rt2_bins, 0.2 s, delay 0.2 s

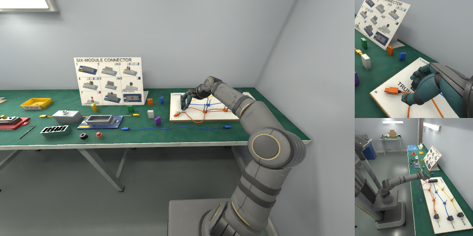R 571 102 83, -7 42 -90, 98 19 1, 41, tips 12 13 105, 18 65 106, 3 66 106. Base. Camera 24 156 474, 75 -2 -66, -3 -100 0

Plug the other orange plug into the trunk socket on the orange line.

0 126 135 118 112 124 150 165 128 129 128 128 127 128 128 128 128 128 128 128
